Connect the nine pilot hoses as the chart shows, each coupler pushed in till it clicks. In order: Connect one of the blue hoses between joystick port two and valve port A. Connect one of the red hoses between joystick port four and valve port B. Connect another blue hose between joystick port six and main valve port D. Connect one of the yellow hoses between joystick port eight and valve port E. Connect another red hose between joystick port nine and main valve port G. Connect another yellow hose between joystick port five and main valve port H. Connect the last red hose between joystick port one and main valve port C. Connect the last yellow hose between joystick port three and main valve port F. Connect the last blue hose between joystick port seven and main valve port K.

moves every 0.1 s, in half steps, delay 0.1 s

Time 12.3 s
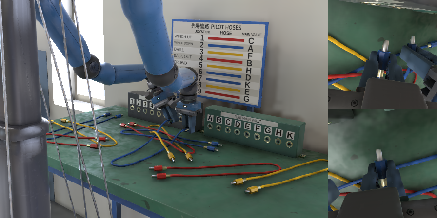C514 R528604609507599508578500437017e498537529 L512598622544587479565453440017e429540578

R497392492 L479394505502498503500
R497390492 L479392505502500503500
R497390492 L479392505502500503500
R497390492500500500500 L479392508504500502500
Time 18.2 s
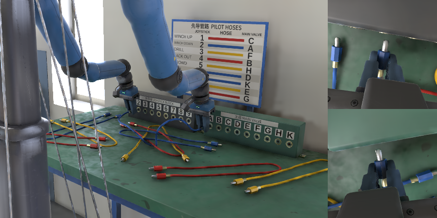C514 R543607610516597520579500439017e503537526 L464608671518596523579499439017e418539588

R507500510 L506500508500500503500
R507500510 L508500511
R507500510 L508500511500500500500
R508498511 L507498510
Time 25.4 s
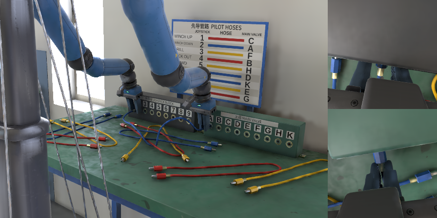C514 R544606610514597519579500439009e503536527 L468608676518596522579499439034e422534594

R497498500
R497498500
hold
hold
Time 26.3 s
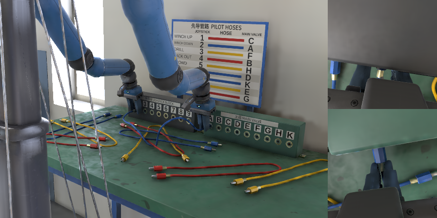C514 R544607610516597521579500439009e503537526 L468608676518596522579499439034e422534594

hold
hold
R500500500
hold
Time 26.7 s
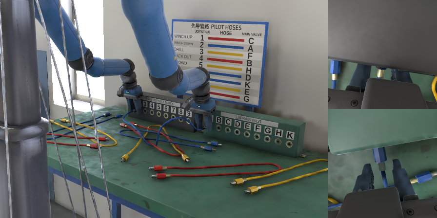C514 R544606610516597521579500439033e503537526 L468608676518596522579499439034e422534594

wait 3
R496490495 L499488498
R494478492 L496474495
R489464488500494500500 L494454492
R484454485500488500500 L492436489
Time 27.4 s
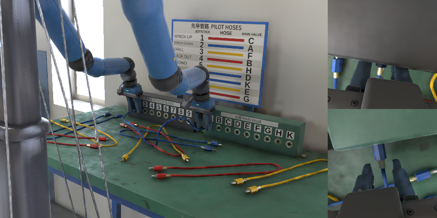C514 R543603609516597521580500440033e501539523 L468604676518596522579499439034e421536592

R483450490502476499500 L493422483500498500500
R483454497502466499526 L496418474500492500500
R485460503502456499500 L508428460500480500500
R486468508502450499500 L521446445500468500526
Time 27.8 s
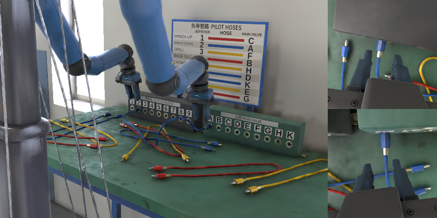C514 R539593608512596525591500458033e500541520 L466587671517596524582500443034e419540586

R487470509502448499500 L538464427500456500500
R487468509503448500500 L549474415502446499500
R487468509503448500500 L550480409503442500500
R487468509503448500500 L549482407503440500500
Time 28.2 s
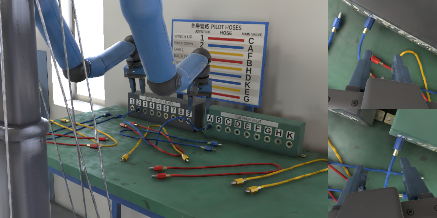C514 R536586610501596529600500496059e502540521 L475579654508595529597500475050e423544575

R486468508503448500500 L549482405502438499500
R486468508504448502500 L548484406500440500500
R487468509504448502500 L549482407500440500500
R486468508503450500500 L550482406502440499500
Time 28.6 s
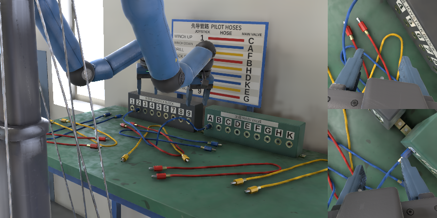C514 R533579612488595530593500536059e505537525 L486575633493595531598500521060e431544568

R486468505501452502500 L551484411505444494500
R488472504501454502500 L547484419507452490500
R491478504501464502500 L536488437506464488500
R492484503501476502500 L524490455505476486500
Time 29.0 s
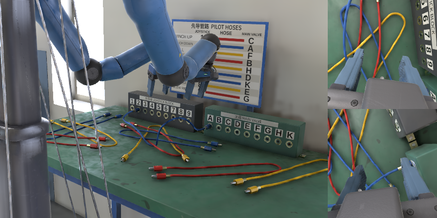C514 R531572613478594525575500567059e508533530 L496571615486594531582493557060e437542563

R494492502501488502500 L513494478503488490500
R497498500500496500500
hold
L500500500500500500500
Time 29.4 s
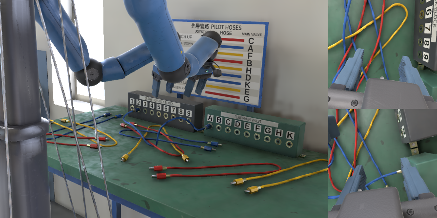C514 R530571613475594523569500573059e509532530 L499570610488594532576488564060e437542561

R500498500 L500500500
hold
hold
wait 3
B499503500
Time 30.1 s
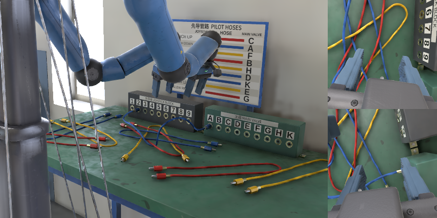C514 R530571613475594523569500573059e508532530 L499571611488594532576488564060e437542561

B499513500
B499526500
R492498503 B499538500
B499547500
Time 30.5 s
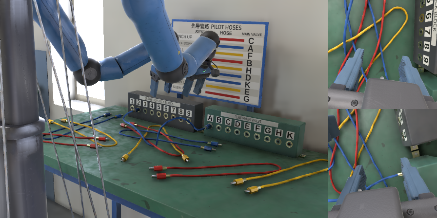C514 R525571617475594524569500573059e500532536 L494570614488594533576488563060e429542567

B499551501
B499551501
B499547500
B499538499
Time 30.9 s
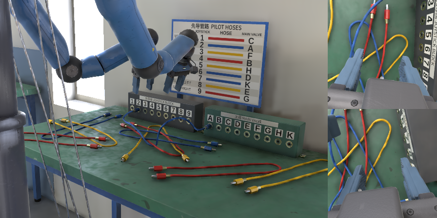C514 R504571632476594523569500573059e482532549 L473571629488594532576488564060e410542580

B500526500
B500513500
hold
hold
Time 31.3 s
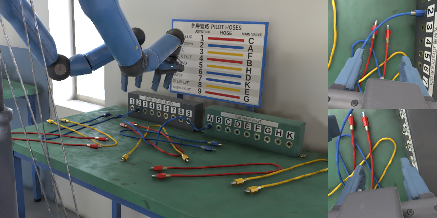C514 R496571638476594523569500573059e476532554 L465571635489594532576488564060e404542585

hold
hold
hold
hold
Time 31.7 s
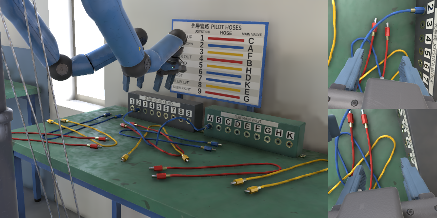C514 R498571636475594523569500573059e476532554 L467571633488594532576488563060e405542585

R497504502 L497504502 B500500500
R502518499e500518500 L502518499e500518500
R505534496e500536500 L505534496e500536500
R503544498e500544500 L503544498e500544500
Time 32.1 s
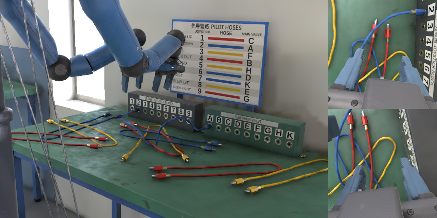C514 R497574637475594523569500573059e476536554 L466574634488594532576488564060e405546585

R500546500e499542498 L500546500e499542498
R497544502e499540498 L496544501e497540500
R497532500e500538500 L496532501e501538502
R499514498e501526502 L500514500e504526502
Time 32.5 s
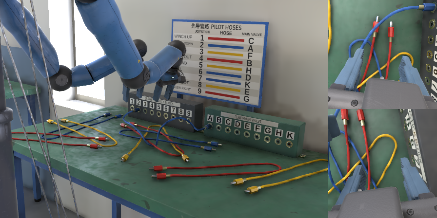C514 R498584637475594523569500573059e476545553 L467584634488594532576488564060e405555584

L502502499
hold
R500500500
hold
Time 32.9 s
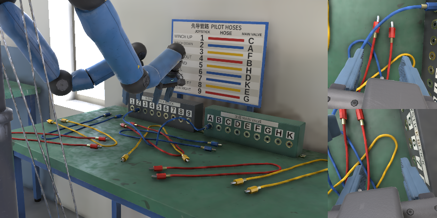C514 R498585637475594523569500573059e476546554 L467585634488594532576488564060e405556585

hold
L497506502501500502500
L495514504501500504500
L490528507503502510500
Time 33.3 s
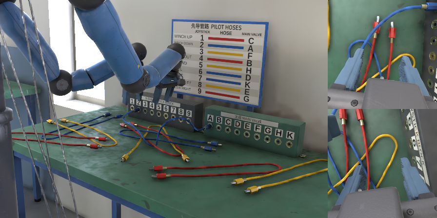C514 R498585637475594523569500573059e476546554 L466586634487594532576488563060e405557585

L484544512505502516500
L479552513504502519500
L481552514506504518500
L485540511505504514500
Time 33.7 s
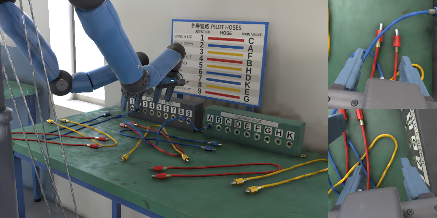C514 R498585637475594523569500573059e476546554 L463596637476590535578496562060e405557584

L489526505503502510500
L495512504
hold
hold
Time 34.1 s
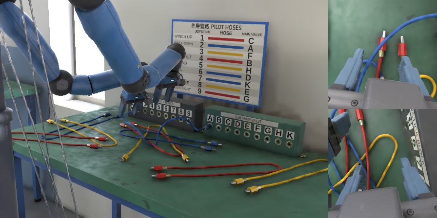C514 R498585637475594523569500573059e476546554 L461601638471588538579500561060e405556584

L501498502499500498468
L502500503496500498500
L509502509492498493500
L511502512490498490500
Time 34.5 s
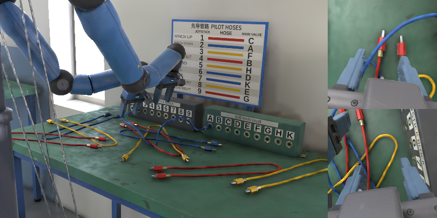C514 R498585637475594523569500573059e476546554 L462601639472589536579500561049e405556585

L513504515486498488500
L515508517485498489500
L512518513487500489500
L509528509491500491500
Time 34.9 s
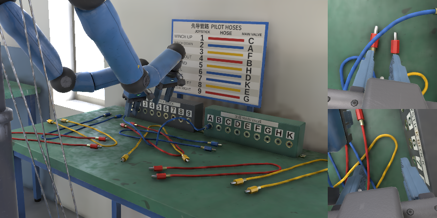C514 R498585637475594523569500573059e476546554 L465603642481595525578500562028e406554590

L501534504495500496500
L494532502
L484524499
L474514499
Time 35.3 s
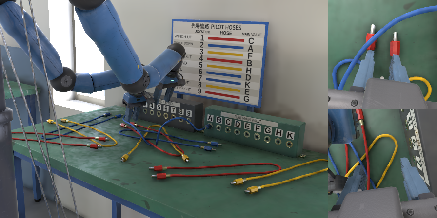C514 R498585637475594523569500573059e476546554 L464610643482596523578500562028e405555590

L470508500
L472508498500500500503
L479510498500498500503
L486514498500498500503
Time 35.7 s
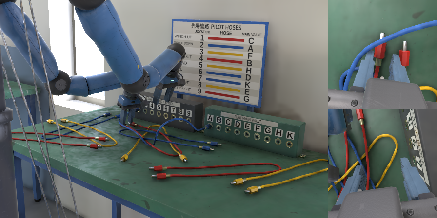C514 R498585637475594523569500573059e476546554 L458612643482596523578500562028e400558589

L493514498500500500503
L496514495
hold
L498504497
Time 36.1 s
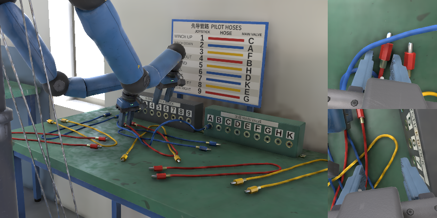C514 R498585637475594523569500573059e476546554 L458615643483596523578499562031e400558588

hold
L498500497
hold
hold
L497502500497500500500
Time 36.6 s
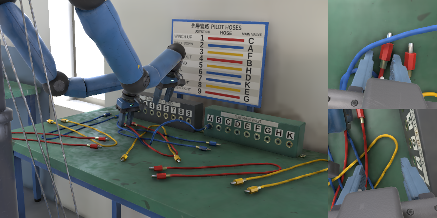C514 R498585637475594523569500573059e476546554 L458615643483596523578499562031e400558588

L498504504
L499506506496500498500
L499506508495500496469
L499506508
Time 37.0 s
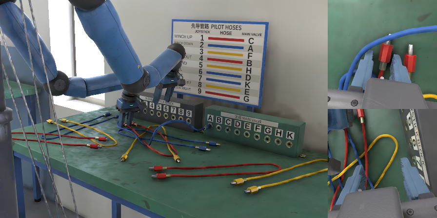C514 R498585637475594523569500573059e476546554 L457616645484597520579500562031e400558590

L499504506499502498500
hold
L500500500
hold
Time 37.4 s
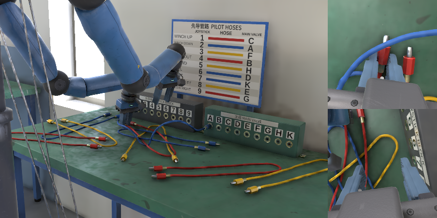C514 R498585637475594523569500573059e476546554 L457617645485597520579500561017e399558590

hold
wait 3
R494498499 L504500495
R487496502 L507500490
R476492505 L511496482
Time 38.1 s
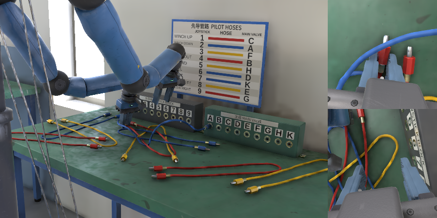C514 R497585637475594523569500573059e476547554 L458617645485597520579500561017e400558590

R465490506 L517492475500500497500
R456492507 L513486473507500490500
R450496509 L504482472514500482500
R447500509 L491480474523500471500
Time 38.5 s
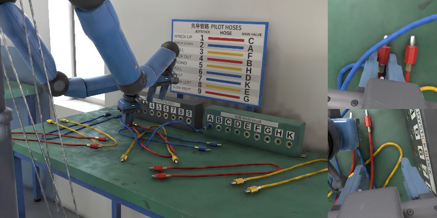C514 R489583639475594523569500573059e472548554 L461615640490597524579493561017e396561585

R449504508 L482478476531498460500
R458508506 L477482479530498460500
R469508505 L481486484525500467500
R482506503 L487490489516500478500
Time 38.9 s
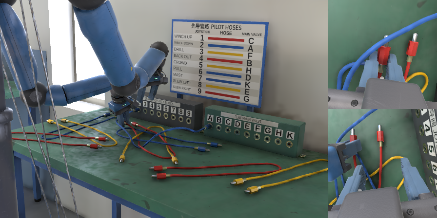C514 R479584641476594523569500573059e467549554 L457611635515589543572460556017e376567573

R493504500 L494496495509500491500
L499498498503500498500
hold
R500498500
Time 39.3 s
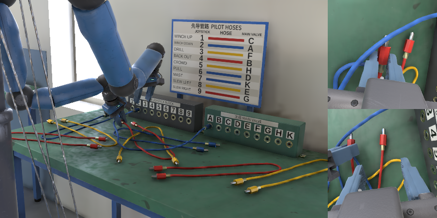C514 R477585641475594523569500573059e467549554 L456610634522585548569452554017e372568571

hold
R497500500500500500474
R497506502500502500500 L500500500
R495514506500506500500
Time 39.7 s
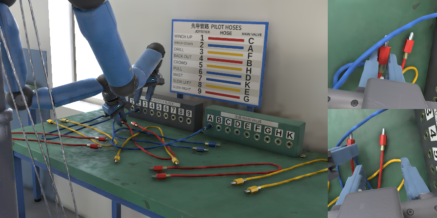C514 R477585641475594523569500572059e467549554 L456610634522585548569452554017e372568571

R490528510500510500500
R483542515500512500500
R478552521500514500500
R478558524502518499500
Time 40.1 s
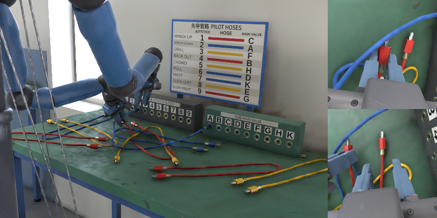C514 R474593644477594525574501567033e465550554 L456610634521585548569452554017e372568571

R479560523502518499500
R480558520500516500500
R486552515500512500500
R490546510502508499500
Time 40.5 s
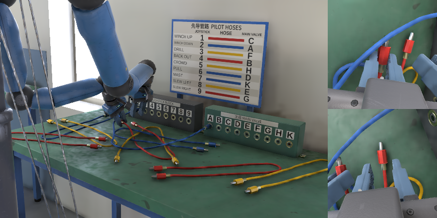C514 R470606649480594527582500557033e462549555 L456610634522585548569452554017e372568571

R495540504
R498532501
R500522500
R499514498
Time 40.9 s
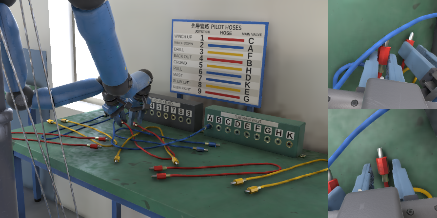C514 R469615650482594528584500555033e462549556 L456610634522585548569452554017e372568571

R499508498
hold
hold
R500500500500500500466
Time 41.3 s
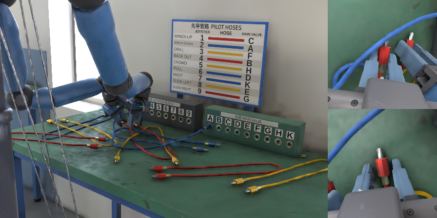C514 R469616650482594529584500555033e462549556 L456610634522585548569452554017e372568571

hold
hold
hold
hold
hold
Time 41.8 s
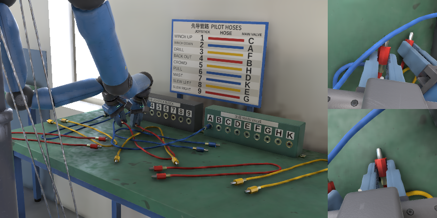C514 R469616650482594528584500555017e462549556 L456610634522585548569452554017e372568571

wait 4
R501502502
hold
hold
R500492500
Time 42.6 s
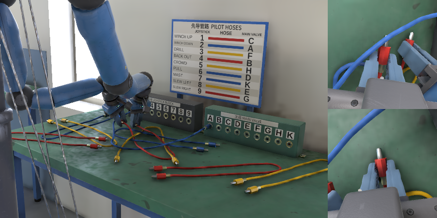C514 R469616650482594528584500555017e462549556 L456610634522585548569452554017e372568571

R500478500 L500498500
R500454500 L499492498
R500432500 L499484498
R500414500 L499464498
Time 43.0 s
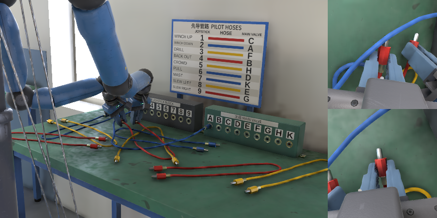C514 R469609650482594529584499555017e462550555 L456609634522585548569452554017e372568571

R500406500 L500442500
R506410495498504501500 L500424500
R518420487498510501500 L502412499
R539440472500518500500 L504416499497508502500
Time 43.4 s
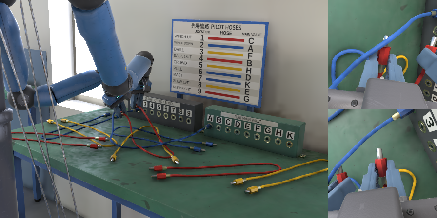C514 R470590649482594529585500553017e462549555 L456595634522585548569452553017e375568572

R557462456500526500500 L507432502496516505500
R572482443500534500500 L512454506497526510500
R584494436500540500500 L519476509496538515500
R589498432500542500500 L521490512496544518500
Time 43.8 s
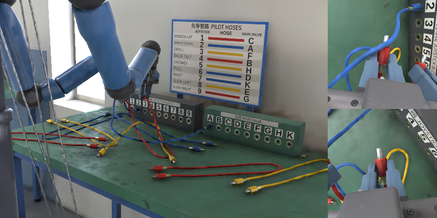C514 R484582639489594532594500533017e466554547 L458583635524588542580458543017e382566577

R591500431500542500500 L521496515496548518500
R589502432497544500500 L519500516496550518500
R589500432497544500500 L519502516499548518500
R589498432499542498500 L519500516501548519500
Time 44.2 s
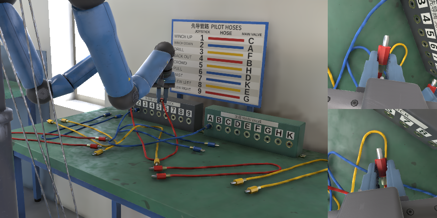C514 R504582624500594534600500500017e470558537 L463582639524592530595471511017e389563583

R588498431500542500500 L518500514503550518500
R590500430500542500500 L518500514506550518500
R590500430499542498500 L519500516506548518500
R586502432499542498500 L521500519507548517500
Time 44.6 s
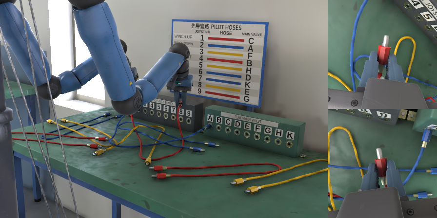C514 R524582608511594533595500468017e473560531 L467583642521595524595485474017e395560588

R584504436499540498500 L520504520509548516500
R575516453500532500500 L519516523509540513500
R562530472500524500500 L520528525509528509500
R546548496499516498500 L522546526504518505500
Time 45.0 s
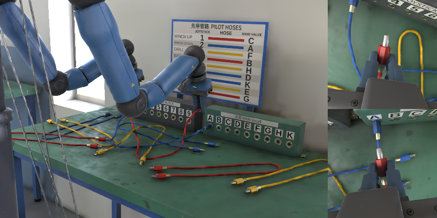C514 R542585596519594529582501443017e478560528 L472586647519595524583498444017e400557591

R535560517 L522560531501508502500
R526566528 L524566532
R521564532500500500500 L523564528
R514554527 L518552521
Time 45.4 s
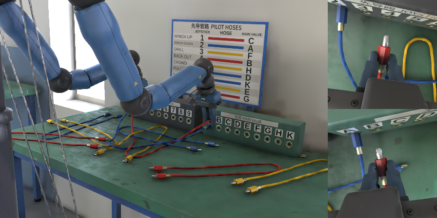C514 R550598599521594527579500439017e481558530 L477599654518595524579500439017e403555594

R510538520 L512538516502500499500
R504520512 L506518508
L501506502
R497500502
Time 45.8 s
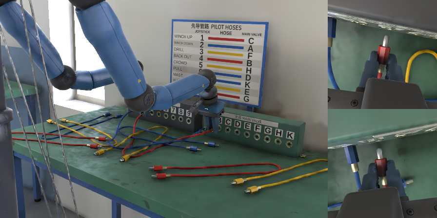C514 R552606603521594527579500438017e482556532 L480606657519595524579500439017e404553596

hold
hold
hold
hold
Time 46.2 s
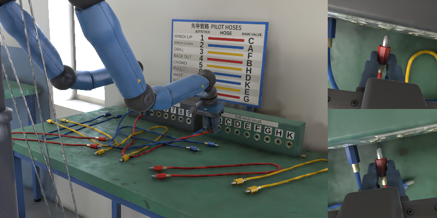C514 R552606603521594527579500439017e482556532 L480606657519595524579500439017e404553596

L498500501
R500498503 L500500503
R501500504 L502502506500502500500
R503500508 L505502506
R506500508 L507500510
